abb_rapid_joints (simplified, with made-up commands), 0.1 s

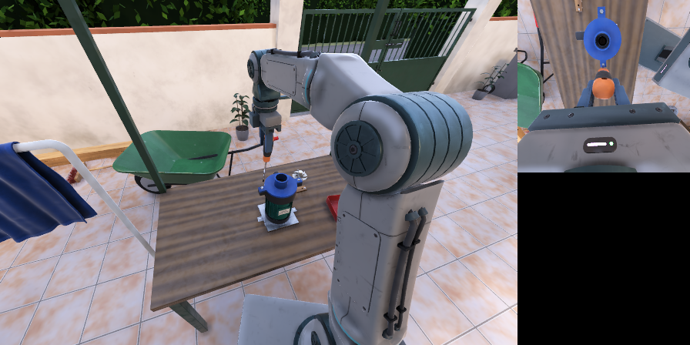R joints -12 16 16 81 -6 84 -90, 507 197 413, 1 -3 -100, -88 -47 0, 32. Torso joints 472. Base. Head 7 42. Camera 6 160 750, 73 9 -67, 12 -99 0
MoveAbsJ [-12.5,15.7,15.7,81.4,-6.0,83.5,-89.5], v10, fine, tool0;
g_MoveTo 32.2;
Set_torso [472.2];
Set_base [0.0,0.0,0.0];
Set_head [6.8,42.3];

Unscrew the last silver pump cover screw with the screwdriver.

MoveAbsJ [-13.9,15.4,11.6,79.5,-4.8,84.9,-65.5], v200, fine, tool0;
g_MoveTo 22.2;
Set_head [6.7,42.3];
